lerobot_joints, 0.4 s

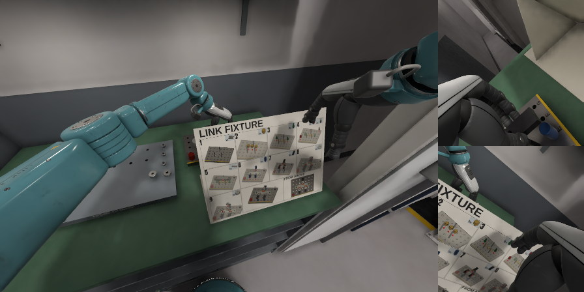R joints 96 51 -49 134 78 -112 72, 405 -208 297, 0 0 -100, 100 0 0, 96, tips 15 -12 123, 21 106 124, 4 106 125. L joints 90 5 -75 41 98 -65 -43, 632 4 113, 0 0 -100, -31 95 0, 19, tips 15 -29 124, 21 -62 125, 4 -63 126. Torso joints 297. Base. Camera 154 2 496, 72 2 -69, 3 -100 0
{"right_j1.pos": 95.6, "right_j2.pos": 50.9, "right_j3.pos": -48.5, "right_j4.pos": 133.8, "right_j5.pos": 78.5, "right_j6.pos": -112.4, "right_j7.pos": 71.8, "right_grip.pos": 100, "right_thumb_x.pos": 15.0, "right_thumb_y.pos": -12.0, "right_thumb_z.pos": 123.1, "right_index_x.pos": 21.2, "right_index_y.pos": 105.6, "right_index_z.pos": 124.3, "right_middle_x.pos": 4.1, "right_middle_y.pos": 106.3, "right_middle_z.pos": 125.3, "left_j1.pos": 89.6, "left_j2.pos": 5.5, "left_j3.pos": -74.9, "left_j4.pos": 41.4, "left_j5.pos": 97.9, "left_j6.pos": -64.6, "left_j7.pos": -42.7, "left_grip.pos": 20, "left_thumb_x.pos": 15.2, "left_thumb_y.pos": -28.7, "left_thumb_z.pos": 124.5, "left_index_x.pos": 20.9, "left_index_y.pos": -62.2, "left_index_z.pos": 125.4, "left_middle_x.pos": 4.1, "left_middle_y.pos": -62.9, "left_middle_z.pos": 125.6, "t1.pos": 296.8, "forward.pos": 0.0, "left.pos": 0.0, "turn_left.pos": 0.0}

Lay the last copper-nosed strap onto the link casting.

{"right_j1.pos": 95.6, "right_j2.pos": 51.0, "right_j3.pos": -48.5, "right_j4.pos": 133.8, "right_j5.pos": 78.5, "right_j6.pos": -112.4, "right_j7.pos": 71.8, "right_grip.pos": 100, "right_thumb_x.pos": 15.0, "right_thumb_y.pos": -12.0, "right_thumb_z.pos": 123.1, "right_index_x.pos": 21.2, "right_index_y.pos": 105.6, "right_index_z.pos": 124.3, "right_middle_x.pos": 4.0, "right_middle_y.pos": 106.3, "right_middle_z.pos": 125.3, "left_j1.pos": 88.6, "left_j2.pos": 5.8, "left_j3.pos": -74.6, "left_j4.pos": 42.1, "left_j5.pos": 97.7, "left_j6.pos": -63.6, "left_j7.pos": -43.4, "left_grip.pos": 5, "left_thumb_x.pos": 16.3, "left_thumb_y.pos": -45.2, "left_thumb_z.pos": 119.7, "left_index_x.pos": 20.6, "left_index_y.pos": -51.8, "left_index_z.pos": 122.4, "left_middle_x.pos": 4.4, "left_middle_y.pos": -57.9, "left_middle_z.pos": 123.6, "t1.pos": 296.8, "forward.pos": 0.0, "left.pos": 0.0, "turn_left.pos": 0.0}
